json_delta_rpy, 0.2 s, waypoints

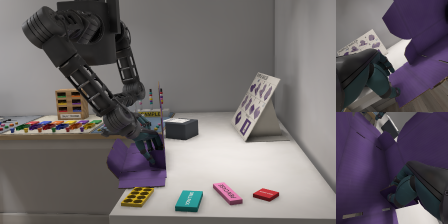R 326 -412 31, 33 4 -94, 37 92 16, 0, tips 12 34 122, 21 46 124, 4 46 123, -11 45 120. L 212 -94 42, 42 -9 -90, -91 3 -42, 43, tips 15 -18 124, 21 -76 125, 4 -76 125, -13 -77 122. Base. Camera 565 -1689 422, -14 98 -17, 99 13 -5

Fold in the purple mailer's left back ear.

{"right": {"position": {"x": 0.5, "y": 0.9, "z": -10.0}, "rotation": {"roll": 0.1, "pitch": 0.4, "yaw": 0.2}, "thumb": {"thumb_x": 7.1, "thumb_y": 28.2, "thumb_z": -11.8}, "index": {"index_x": -2.8, "index_y": -18.3, "index_z": -9.9}, "middle": {"middle_x": 0.7, "middle_y": -5.5, "middle_z": -3.0}, "ring": {"ring_x": 0.3, "ring_y": -1.8, "ring_z": -0.8}}, "left": {"position": {"x": -12.6, "y": -2.4, "z": -0.4}, "rotation": {"roll": 0.5, "pitch": -0.6, "yaw": 1.7}, "thumb": {"thumb_x": 0.1, "thumb_y": 0.3, "thumb_z": 0.0}, "index": {"index_x": 0.0, "index_y": 0.1, "index_z": 0.0}, "middle": {"middle_x": 0.0, "middle_y": -0.6, "middle_z": 0.1}, "ring": {"ring_x": 0.0, "ring_y": -0.2, "ring_z": 0.0}}, "base": {"forward": -0.1, "left": 0.0, "turn_left": 0.0}}
